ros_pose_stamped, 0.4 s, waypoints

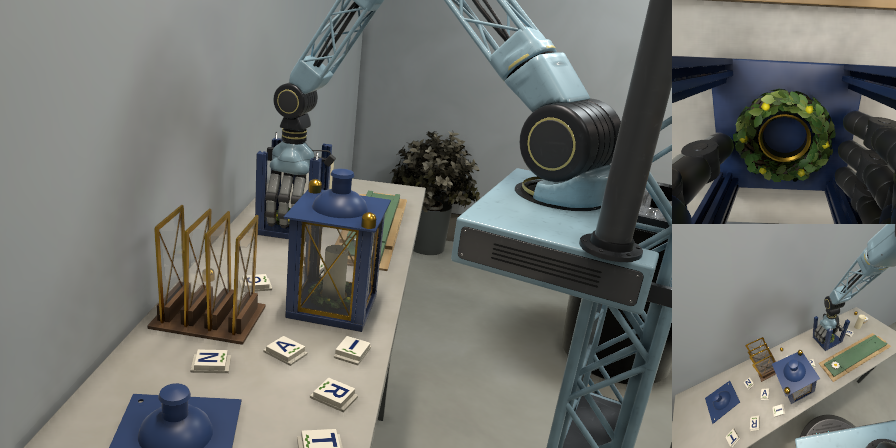R 699 -91 49, 0 0 -100, -32 95 0, 101, tips 0 -61 177, 30 63 179, 0 63 179, -30 64 179. Camera -131 1209 651, 44 -81 -38, -87 -50 7
pose: {position: {x: 0.6989, y: -0.0910, z: 0.0491}, orientation: {x: -0.162, y: 0.987, z: -0.002, w: 0.000}}
gripper: {position: 0.1007}
thumb: {thumb_x: 0.0000, thumb_y: -0.0608, thumb_z: 0.1769}
index: {index_x: 0.0303, index_y: 0.0631, index_z: 0.1789}
middle: {middle_x: 0.0000, middle_y: 0.0633, middle_z: 0.1790}
ring: {ring_x: -0.0303, ring_y: 0.0641, ring_z: 0.1786}

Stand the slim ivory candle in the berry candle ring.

pose: {position: {x: 0.6958, y: -0.0937, z: 0.2014}, orientation: {x: -0.161, y: 0.987, z: -0.001, w: 0.000}}
gripper: {position: 0.1115}
thumb: {thumb_x: 0.0000, thumb_y: -0.0685, thumb_z: 0.1760}
index: {index_x: 0.0303, index_y: 0.0662, index_z: 0.1779}
middle: {middle_x: 0.0000, middle_y: 0.0664, middle_z: 0.1781}
ring: {ring_x: -0.0303, ring_y: 0.0664, ring_z: 0.1777}
